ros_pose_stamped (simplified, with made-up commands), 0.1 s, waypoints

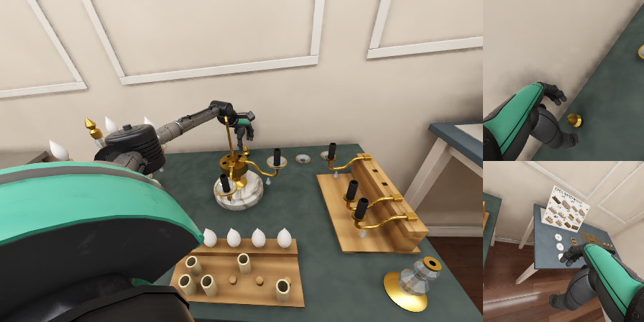R 539 -334 466, 1 1 -100, 98 20 1, 65, tips 15 7 124, 24 87 126, 6 87 125, -10 40 66, -22 39 60. L 576 623 73, 0 -2 -100, -94 -34 1, 66, tips 15 -6 125, 24 -87 125, 6 -87 125, -10 -40 66, -22 -40 59. Base. Head 49 32. Camera 128 67 520, 47 64 -61, 74 -66 -12
right_pose: {position: {x: 0.5392, y: -0.3341, z: 0.4656}, orientation: {x: 0.633, y: 0.774, z: 0.005, w: 0.001}}
right_gripper: {position: 0.0651}
right_thumb: {thumb_x: 0.0149, thumb_y: 0.0067, thumb_z: 0.1243}
right_index: {index_x: 0.0241, index_y: 0.0867, index_z: 0.1256}
right_middle: {middle_x: 0.0061, middle_y: 0.0868, middle_z: 0.1254}
right_ring: {ring_x: -0.0097, ring_y: 0.0399, ring_z: 0.0660}
right_little: {little_x: -0.0217, little_y: 0.0390, little_z: 0.0597}
left_pose: {position: {x: 0.5761, y: 0.6227, z: 0.0727}, orientation: {x: 0.819, y: -0.573, z: 0.003, w: 0.008}}
left_gripper: {position: 0.0657}
left_thumb: {thumb_x: 0.0150, thumb_y: -0.0062, thumb_z: 0.1246}
left_index: {index_x: 0.0239, index_y: -0.0869, index_z: 0.1253}
left_middle: {middle_x: 0.0060, middle_y: -0.0869, middle_z: 0.1255}
left_ring: {ring_x: -0.0098, ring_y: -0.0405, ring_z: 0.0657}
left_little: {little_x: -0.0217, little_y: -0.0395, little_z: 0.0593}
base: {forward: 0.0000, left: 0.0000, turn_left: 0.000}
head: {pan: 0.848, tilt: 0.553}

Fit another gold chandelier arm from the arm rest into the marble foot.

right_pose: {position: {x: 0.5393, y: -0.3339, z: 0.4652}, orientation: {x: 0.634, y: 0.773, z: 0.006, w: 0.003}}
right_thumb: {thumb_x: 0.0150, thumb_y: 0.0070, thumb_z: 0.1243}
right_index: {index_x: 0.0240, index_y: 0.0864, index_z: 0.1255}
right_middle: {middle_x: 0.0060, middle_y: 0.0876, middle_z: 0.1254}
right_ring: {ring_x: -0.0098, ring_y: 0.0399, ring_z: 0.0661}
right_little: {little_x: -0.0215, little_y: 0.0390, little_z: 0.0598}
left_pose: {position: {x: 0.5763, y: 0.6244, z: 0.0662}, orientation: {x: 0.819, y: -0.573, z: 0.002, w: 0.008}}
left_gripper: {position: 0.0622}
left_thumb: {thumb_x: 0.0150, thumb_y: -0.0082, thumb_z: 0.1246}
left_index: {index_x: 0.0239, index_y: -0.0839, index_z: 0.1253}
left_middle: {middle_x: 0.0060, middle_y: -0.0839, middle_z: 0.1255}
left_ring: {ring_x: -0.0098, ring_y: -0.0404, ring_z: 0.0649}
left_little: {little_x: -0.0213, little_y: -0.0395, little_z: 0.0587}
base: {forward: 0.0000, left: 0.0000, turn_left: -0.001}
